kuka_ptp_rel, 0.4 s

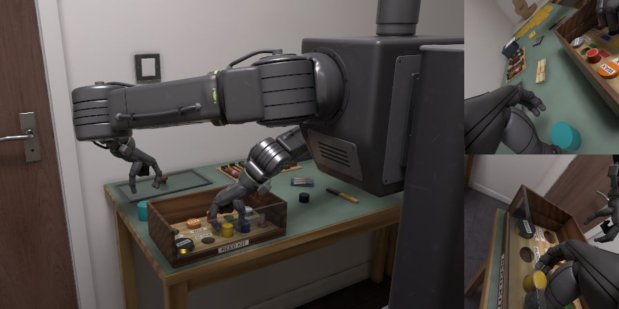R joints 66 5 -105 106 28 -62 64, 346 160 39, 0 0 -100, 61 79 0, 35, tips 13 16 104, 20 63 105, 6 63 105, -8 34 53, -19 34 48. L joints 78 52 -95 68 122 -58 -72, 566 292 89, -1 5 -100, -26 96 5, 53, tips 13 -6 104, 20 -72 105, 6 -72 105, -8 -33 56, -18 -33 49. Torso joints 769. Base. Camera -422 567 500, 84 -46 -31, -48 -88 0

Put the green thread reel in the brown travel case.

R: PTP_REL {A1 1.46, A2 0.17, A3 1.30, A4 1.99, A5 1.79, A6 -1.76, A7 -0.15}
R: GRIP(34.8)
R: SET_ring({ring_x 0.0, ring_y -0.1, ring_z 1.4})
R: SET_little({little_x 0.4, little_y -1.0, little_z 1.7})
L: GRIP(52.6)
